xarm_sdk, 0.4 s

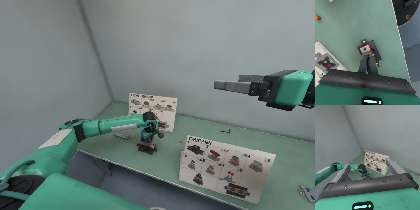R 437 -104 1506, 64 70 -32, 71 -69 -11, 110. L 514 173 991, 1 1 -100, -79 61 0, 9. Base. Head 15 40. Camera 138 22 1636, 74 20 -64, 26 -96 0
right.set_servo_cartesian([436.8, -104.1, 1506.4, -161.1, -70.5, 28.0])
right.set_gripper_position(850)
left.set_servo_cartesian([513.6, 173.3, 991.3, -179.9, 0.5, -127.6])
left.set_gripper_position(66)
base.move(0.0, 0.0, 0.0)
head.move(15.3, 39.5)

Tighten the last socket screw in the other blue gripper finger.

right.set_servo_cartesian([436.9, -104.1, 1506.4, -161.2, -70.5, 28.1])
left.set_servo_cartesian([517.1, 172.7, 991.5, -180.0, 0.5, -104.2])
left.set_gripper_position(182)
base.move(0.0, 0.1, 0.0)
